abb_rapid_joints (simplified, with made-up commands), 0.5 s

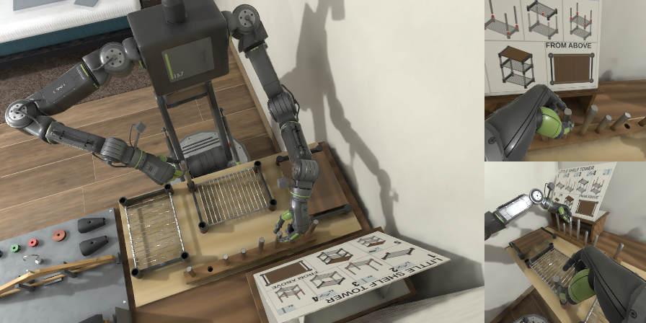R joints 54 78 -65 129 91 -35 37, 370 -151 227, -22 60 -77, 94 34 0, 20, tips 15 23 125, 16 71 125, 7 45 66, -10 42 59, -21 39 55. L joints 53 8 -23 58 43 -57 30, 698 59 180, 5 -63 -78, -100 -7 0, 5, tips 15 -31 124, 16 -60 126, 6 -43 74, -10 -40 66, -22 -39 60. Torso joints 456. Base. Camera 922 -155 1208, -44 18 -88, 39 92 -1
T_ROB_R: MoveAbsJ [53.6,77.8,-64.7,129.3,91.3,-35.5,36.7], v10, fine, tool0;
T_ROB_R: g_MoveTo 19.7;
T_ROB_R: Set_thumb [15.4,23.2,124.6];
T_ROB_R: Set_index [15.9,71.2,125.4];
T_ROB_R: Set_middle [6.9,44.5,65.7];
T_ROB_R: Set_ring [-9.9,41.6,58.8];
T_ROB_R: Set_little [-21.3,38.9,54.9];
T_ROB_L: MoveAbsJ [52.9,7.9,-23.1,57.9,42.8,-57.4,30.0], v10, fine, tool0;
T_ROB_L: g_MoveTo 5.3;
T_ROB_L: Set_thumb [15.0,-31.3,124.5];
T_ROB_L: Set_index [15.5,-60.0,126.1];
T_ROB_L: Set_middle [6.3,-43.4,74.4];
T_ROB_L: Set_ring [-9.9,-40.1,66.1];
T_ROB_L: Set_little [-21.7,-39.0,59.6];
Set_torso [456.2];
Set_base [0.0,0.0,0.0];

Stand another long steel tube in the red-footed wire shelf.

T_ROB_R: MoveAbsJ [61.1,63.3,-65.9,119.0,72.3,-42.1,60.9], v200, fine, tool0;
T_ROB_R: g_MoveTo 21.8;
T_ROB_R: Set_thumb [15.5,21.4,124.5];
T_ROB_R: Set_index [15.2,72.3,125.2];
T_ROB_R: Set_middle [5.7,43.1,74.1];
T_ROB_R: Set_ring [-9.9,40.8,65.0];
T_ROB_R: Set_little [-20.5,38.5,58.9];
T_ROB_L: MoveAbsJ [53.9,8.1,-22.9,58.9,42.6,-59.0,30.9], v30, fine, tool0;
T_ROB_L: g_MoveTo 0.0;
T_ROB_L: Set_thumb [16.1,-45.1,120.2];
T_ROB_L: Set_index [17.2,-46.3,121.3];
T_ROB_L: Set_middle [6.4,-43.5,69.3];
T_ROB_L: Set_ring [-9.8,-40.0,61.5];
T_ROB_L: Set_little [-20.5,-40.0,56.4];
Set_base [-0.1,0.1,0.0];
